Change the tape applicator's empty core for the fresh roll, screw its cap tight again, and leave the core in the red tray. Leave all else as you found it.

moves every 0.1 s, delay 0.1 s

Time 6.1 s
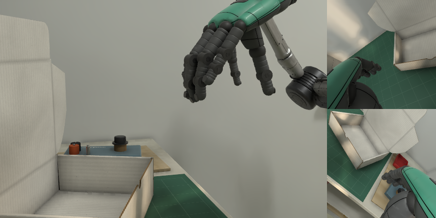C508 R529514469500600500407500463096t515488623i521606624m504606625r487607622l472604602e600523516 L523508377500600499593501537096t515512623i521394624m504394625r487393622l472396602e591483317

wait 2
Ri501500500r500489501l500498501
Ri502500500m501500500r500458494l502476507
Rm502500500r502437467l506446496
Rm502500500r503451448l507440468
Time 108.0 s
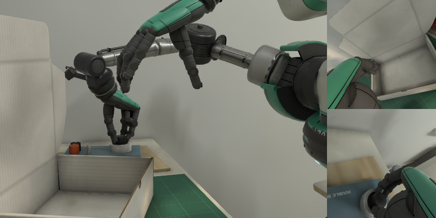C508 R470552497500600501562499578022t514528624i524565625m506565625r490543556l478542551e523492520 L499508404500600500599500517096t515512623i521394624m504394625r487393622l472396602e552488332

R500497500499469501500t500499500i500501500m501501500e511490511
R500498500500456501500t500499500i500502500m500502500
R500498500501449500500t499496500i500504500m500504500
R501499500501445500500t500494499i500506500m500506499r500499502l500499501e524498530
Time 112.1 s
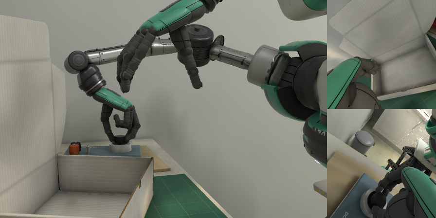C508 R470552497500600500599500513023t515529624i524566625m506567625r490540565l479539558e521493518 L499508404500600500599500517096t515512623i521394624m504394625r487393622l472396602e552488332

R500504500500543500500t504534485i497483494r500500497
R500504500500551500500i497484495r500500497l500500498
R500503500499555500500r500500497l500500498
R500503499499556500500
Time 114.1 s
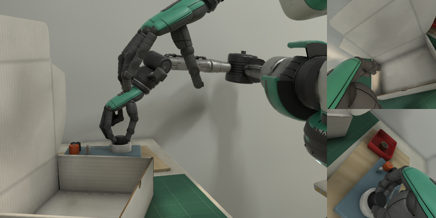C508 R471553496500600499401499483021t516529624i524565625m505565624r490543556l478542551e559510556 L499508404500600500598500517096t515512623i521394624m504394625r487393622l472396602e552488332

R499504500500531500500t502534485
R499504501500531500500
R498504501500531499500
R499504501501531499500
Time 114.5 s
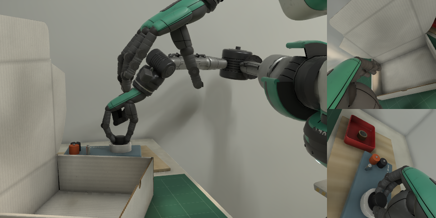C508 R471553496499600498403499524021t512529623i524564624m505566624r490543556l478542551e553505553 L499508404500600500598500517096t515512623i521394624m504394625r487393622l472396602e552488332

R499504501501531499500
R499505502500531499500t510534485m500483493
R500505502500526499500
R500504502500519499500
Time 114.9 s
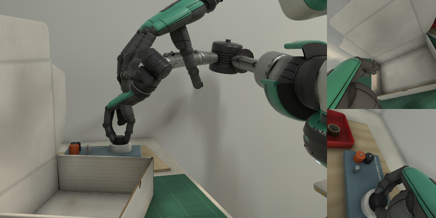C508 R470553496499600499421500561020t508529623i524562624m506566624r490543556l478542551e544501547 L499508404500600500598500517096t515512623i521394624m504394625r487393622l472396602e552488332

R501504502500513499500t513534485
R501504502500511499500
R500500501500500500500t515535485
hold
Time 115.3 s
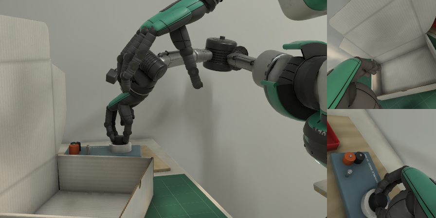C508 R470553496498600500432499574019t507530623i524562624m506566624r490543556l478542551e542499545 L499508404500600500599500517096t515512623i521394624m504394625r487393622l472396602e552488332

Rt516535485
hold
hold
Rt516535484i497486495
R500502501500503500500
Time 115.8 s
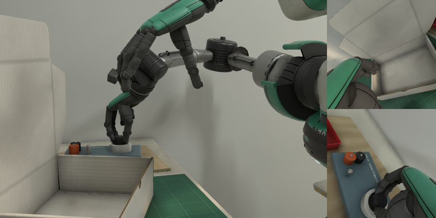C508 R470553496498600499429499570020t510529623i524563624m506566624r490543556l478542551e542500546 L499508404500600500599500517096t515512623i521394624m504394625r487393622l472396602e552488332

R501503502500507500500
R502505502500509500500
R502506502499510499500
R502506503499511499500
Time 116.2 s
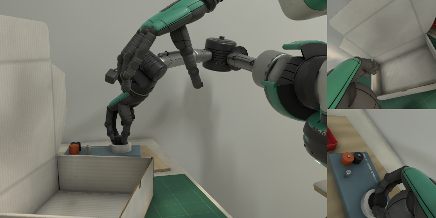C508 R471553496497600500434498575020t515529624i524563624m506566624r490543556l478542551e541499544 L499508404500600500598500517096t515512623i521394624m504394625r487393622l472396602e553488332

R502506503499511499500
R502506503500510498500
R502506503500507498500
R503506503500506499500
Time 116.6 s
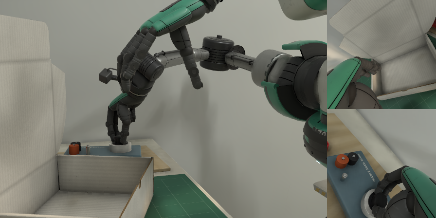C508 R470553496497600499443499582020t515529624i525562624m507566624r490543556l478542551e539499543 L499508404500600500598500517096t515512623i521394624m504394625r487393622l472396602e552488332

R503506503499505499500
R504506503499505499500
R504506503499505498500
Rt506535484m499484494
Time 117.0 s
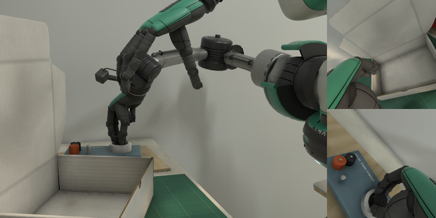C508 R470553496497600499448499585020t518529624i524562624m507566624r490543556l478542551e538499542 L499508404500600500598500517096t515512623i521394624m504394625r487393622l472396602e552488332

hold
R504506503500502499500
hold
hold
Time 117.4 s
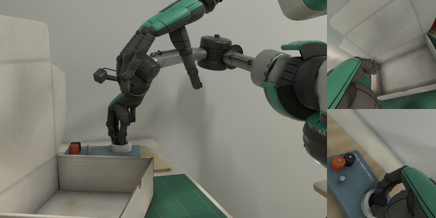C508 R470553496498600500449499586020t517529624i524562624m507566624r490543556l478542551e537498541 L499508404500600500598500517096t515512623i521394624m504394625r487393622l472396602e552488332

R502502502500498498500t504526491i497491497m499489497
R503504503500496496500t501508498i499497499m500496499
R504504503t500499500i500501500m500501500
R505502503500499498500t500499500
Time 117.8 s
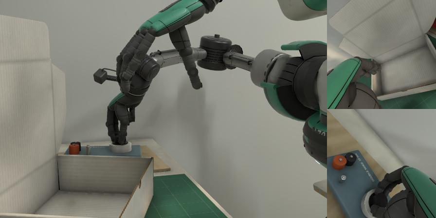C508 R470553496499600500446500584020t518528624i524562624m506566624r490543556l478542551e538498541 L499508404500600500599500517096t515512623i521394624m504394625r487393622l472396602e552488332

R504494503t499499499i500502500m500502500
R503485502500497499500t499498499i500502500m500502500
R503472501500483500500t499494499i499506500m500507500r500499502l500499501
R505464500500466500500t498489501i500514501m500512501r500497503l501498503
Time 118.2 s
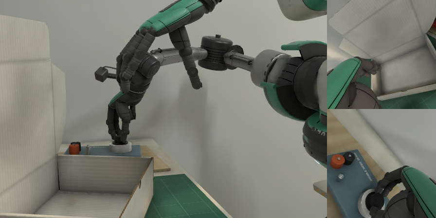C508 R471549497501600500443501582027t517525623i525566624m507569624r490543556l478542551e540498544 L499508404500600500599500517096t515512623i521394624m504394625r487393622l472396602e552488332

R509460500500455500500t498485501i499517501m500516501r500498506l501498506
R512461500499453500500t498484501i499518501m500518501r500500504l500499504
R513466499499458500500i499511500m500511500r500500503l500500502
R512473499500466500500m500504500r500500502l500500502
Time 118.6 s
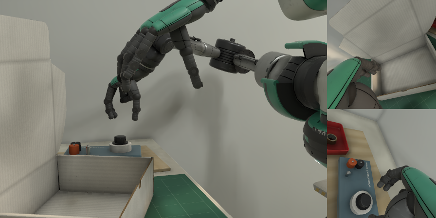C508 R475534497501600499407501536065t515507625i524587626m507589625r490541562l478540556e553503553 L499508404500600500599500517096t515512623i521394624m504394625r487393622l472396602e552488332

R510482499500475500500r500500502
R507487500500483500500r500500502
R504493500500491500500r500500502l501500501
hold
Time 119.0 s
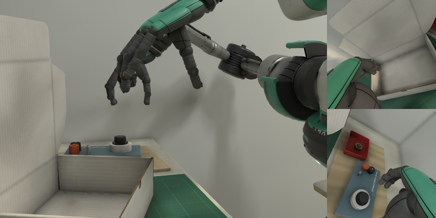C508 R478527496501600500400501505071t515504625i524589625m507590625r490541564l478540558e558506555 L499508404500600500598500517096t515512623i521394624m504394625r487393622l472396602e552488332

Rl501500501
Rl500499501
hold
hold
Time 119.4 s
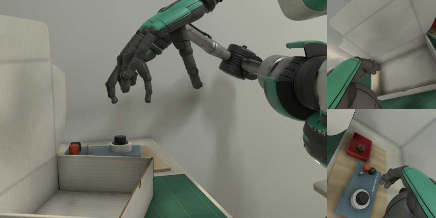C508 R478527496501600500400501504071t515504625i524589625m507590625r490541565l479539559e558506555 L499508404500600500599500517096t515512623i521394624m504394625r487393622l472396602e552488332

hold
hold
hold
hold
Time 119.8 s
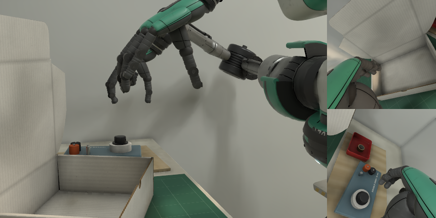C508 R478527496501600500400501504071t515504625i524589625m507590625r490541565l478539560e558506555 L499508404500600500599500517096t515512623i521394624m504394625r487393622l472396602e552488332

done
